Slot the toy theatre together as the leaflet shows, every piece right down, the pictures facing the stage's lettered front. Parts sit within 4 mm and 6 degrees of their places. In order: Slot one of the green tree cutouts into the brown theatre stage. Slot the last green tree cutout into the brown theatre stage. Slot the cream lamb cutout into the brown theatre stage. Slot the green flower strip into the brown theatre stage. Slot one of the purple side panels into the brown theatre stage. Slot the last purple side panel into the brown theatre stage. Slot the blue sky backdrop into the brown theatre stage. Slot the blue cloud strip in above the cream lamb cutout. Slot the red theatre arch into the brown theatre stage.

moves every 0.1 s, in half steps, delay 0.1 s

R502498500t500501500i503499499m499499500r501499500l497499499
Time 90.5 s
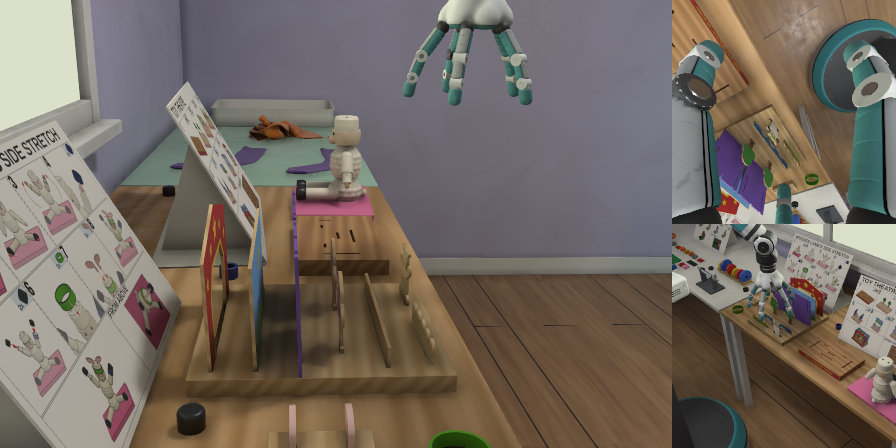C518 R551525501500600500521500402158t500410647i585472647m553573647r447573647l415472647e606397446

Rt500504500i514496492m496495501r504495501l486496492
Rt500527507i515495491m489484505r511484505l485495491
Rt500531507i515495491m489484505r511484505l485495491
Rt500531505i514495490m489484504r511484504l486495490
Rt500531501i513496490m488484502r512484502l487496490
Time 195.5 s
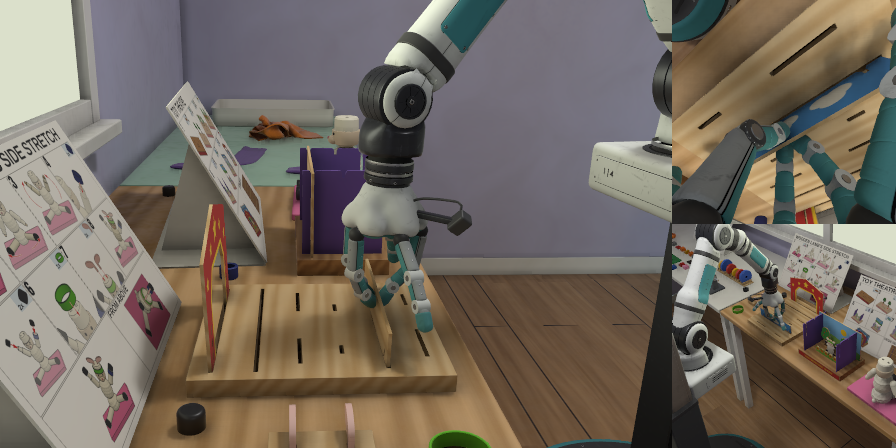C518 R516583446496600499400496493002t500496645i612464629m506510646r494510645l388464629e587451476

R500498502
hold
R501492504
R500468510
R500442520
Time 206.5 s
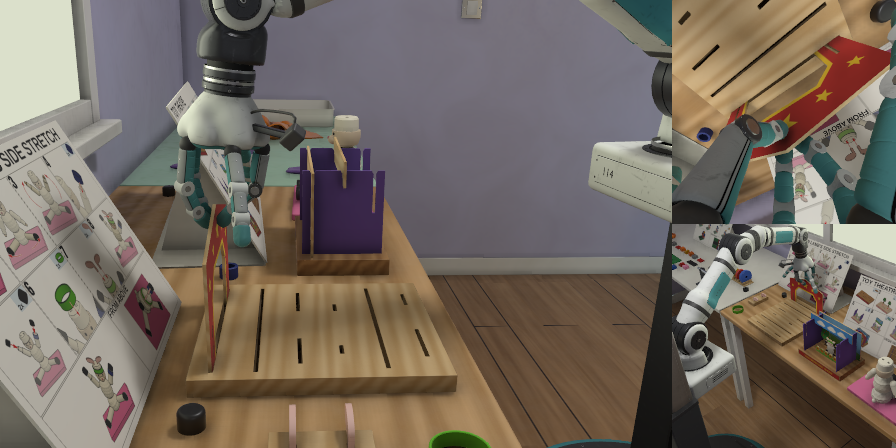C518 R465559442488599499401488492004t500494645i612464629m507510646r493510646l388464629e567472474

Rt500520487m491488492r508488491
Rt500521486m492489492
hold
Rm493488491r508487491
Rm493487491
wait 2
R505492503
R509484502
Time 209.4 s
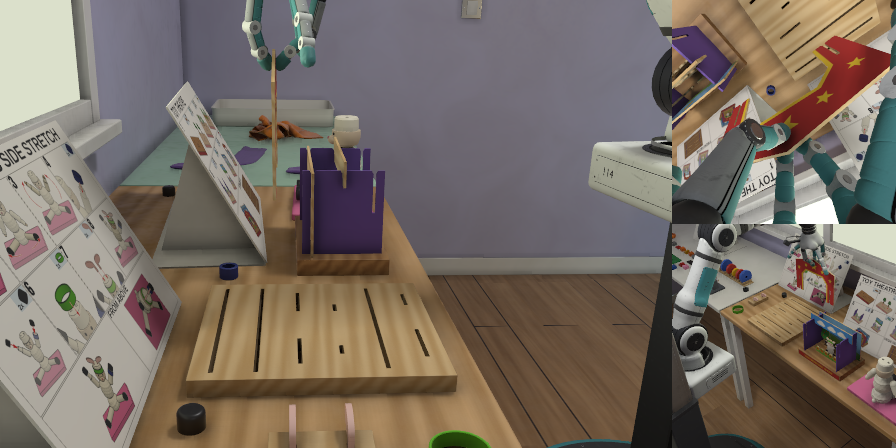C518 R485514483487599499401487492003t500496644i612464629m507511646r494511646l388464629e596442494

R570476589500500500500
R570478590
R568480591
R563488594
R557496597
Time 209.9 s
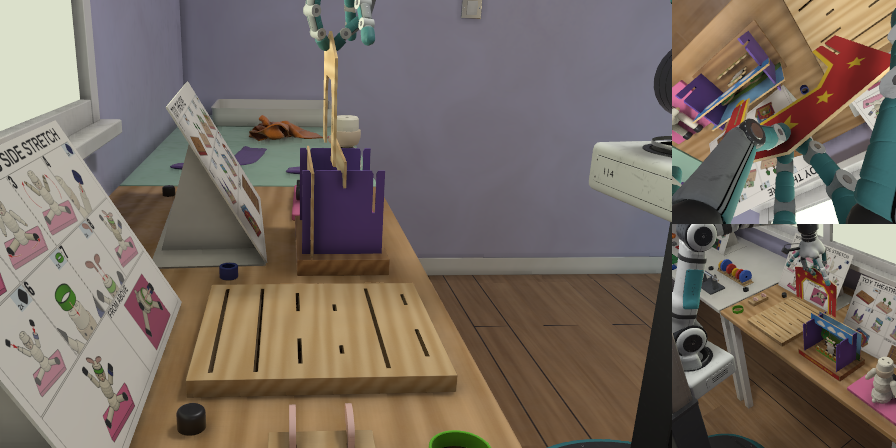C518 R503508507487599498401487492003t500496644i612464629m507511646r494511646l388464629e614435500

R550506592
R544512583
R535520567
R528522552
R519524535
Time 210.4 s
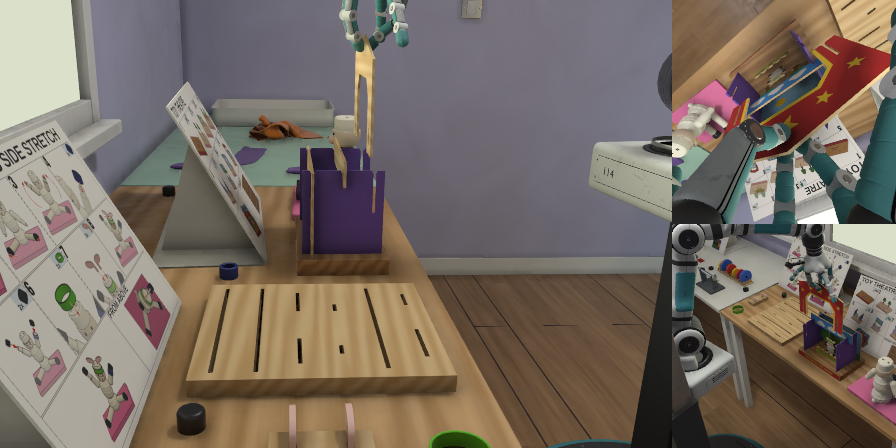C518 R515512529487599498401487492003t500496644i612464629m507511646r494511646l388464629e620433503

R510522520
R505514507
hold
hold
hold
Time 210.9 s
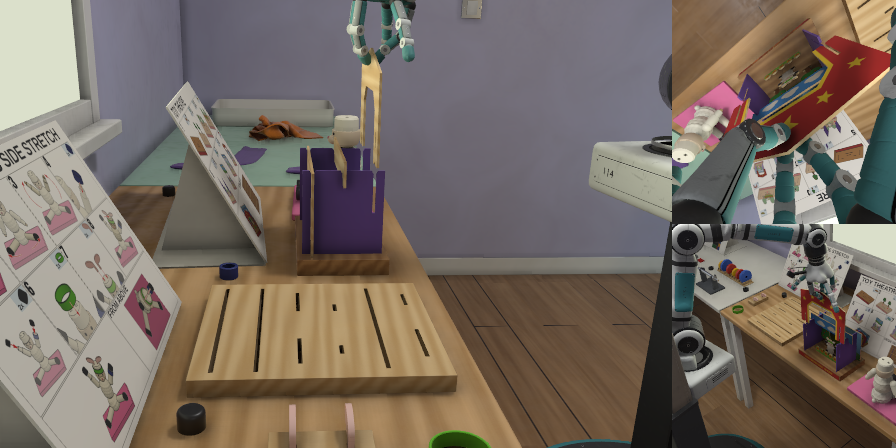C518 R517516533487599499401487492003t500496644i612464629m507511646r494511646l388464629e620433503

hold
hold
R502500500
hold
R502498500
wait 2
R502504502
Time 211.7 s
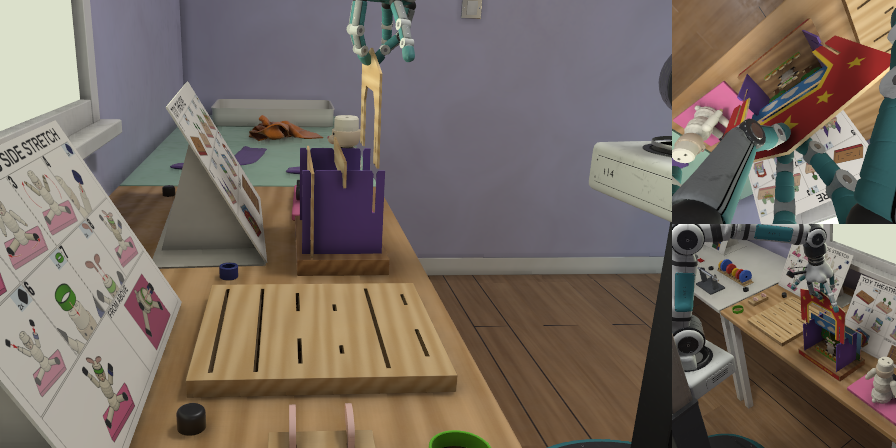C518 R517516532487599499401487492003t500496644i612464629m507511646r494511646l388464629e620433503

R502508502
R502512502
R502512502
R502512502
R502512502
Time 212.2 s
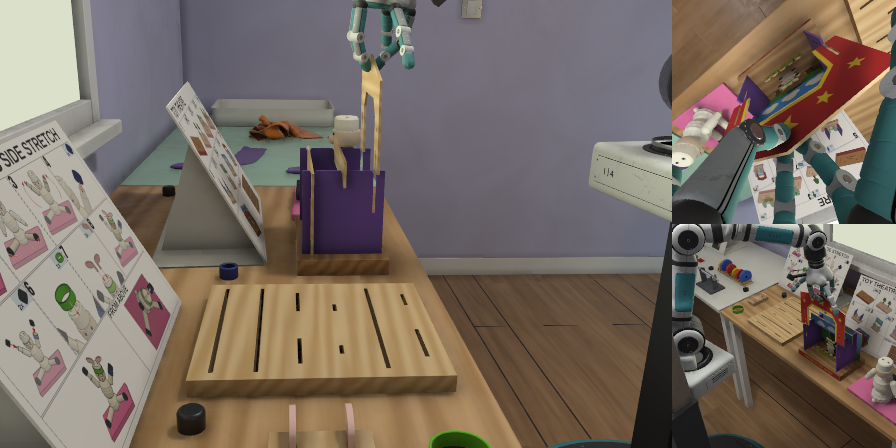C518 R517519533487599499401487492003t500496644i612464629m507511646r494511646l388464629e619434504

hold
R500502500
hold
R502498500
R502502502
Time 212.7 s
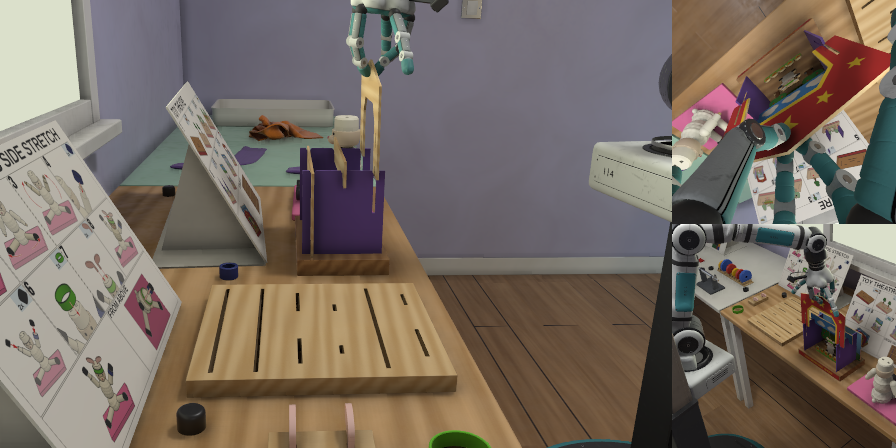C518 R517520533487599499401487492003t500496644i612464629m507511646r494511646l388464629e619434504

R502526502
R502552500
R502562500
R502558500
R502544502
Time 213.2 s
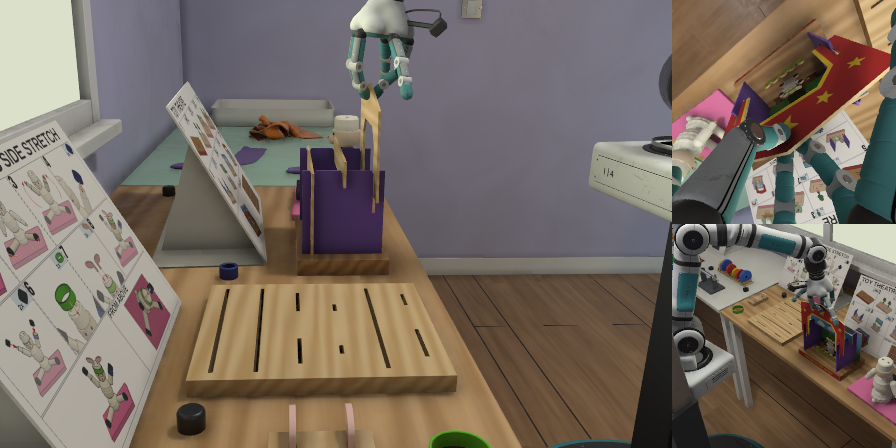C518 R517533533488599499401487492003t500496644i612464629m507511646r494511646l388464629e615435505

R502532502
R502532502
R502540500
R502548500
R502554500500500502500
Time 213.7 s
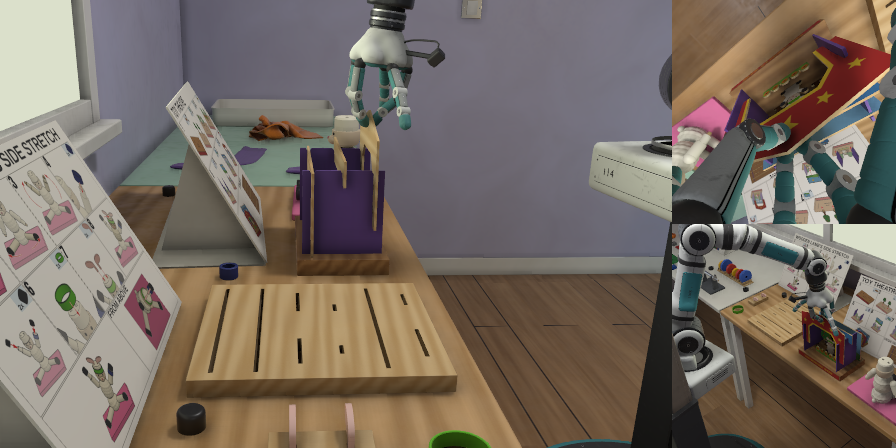C518 R517544533487599499401487492003t500496644i612464629m507511646r494511646l388464629e611436506

R502550500
R502538502
R502520502
hold
hold
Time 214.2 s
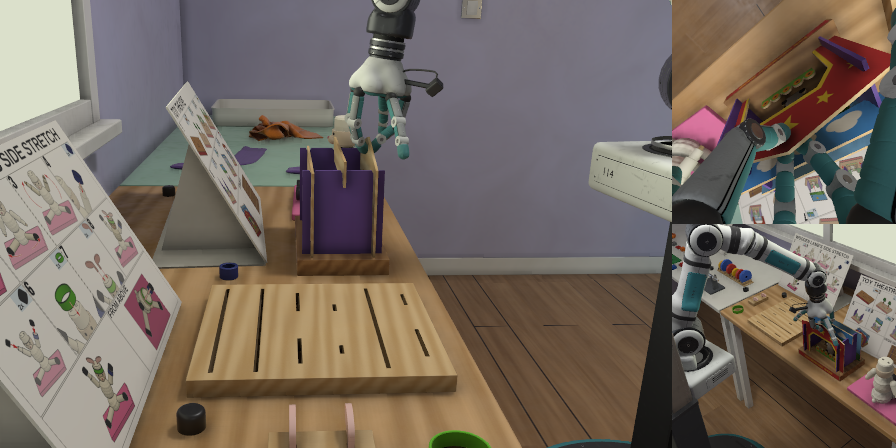C518 R517553533487599499401487492003t500497644i612464629m507511646r494511646l388464629e607437507

Rt500503497m502503499r498502499
Rt500489500m505506500r495506500
Rm505506500r495506500
Rt500489500m505506500r495506500
Rt500487502r496504501
Rt500492502m501501501r498501501
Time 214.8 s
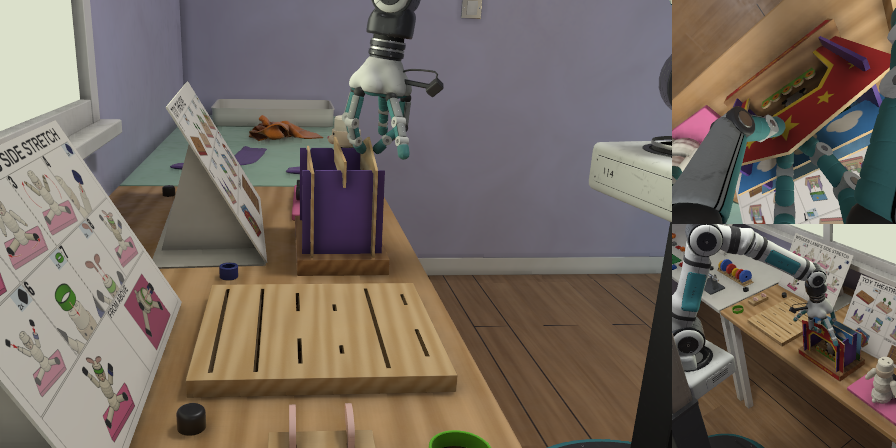C518 R517553533487599499401487492021t500485644i612464629m512517645r489517645l388464629e607437507

Rt500496502m500499501r500499501
hold
hold
hold
R502468500m500499500
R508438500
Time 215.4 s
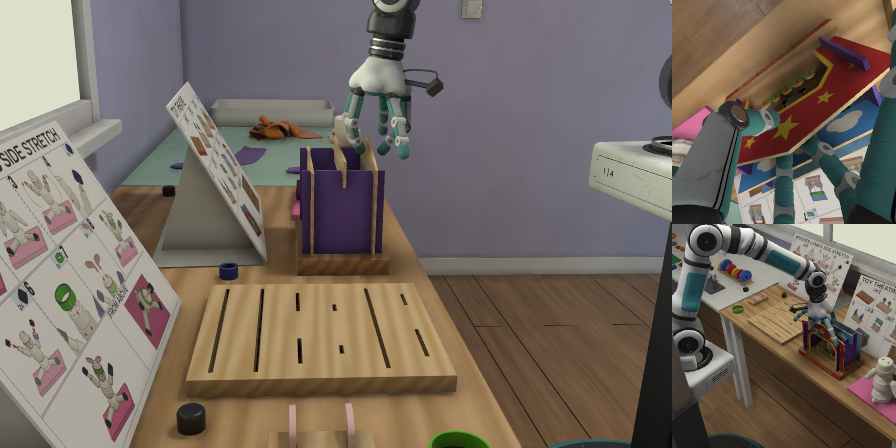C518 R517552533487599499401487492025t500480646i612464629m512517646r488517646l388464629e609437507

R533422502
R560424505
R579436507
R585452506
R572470505
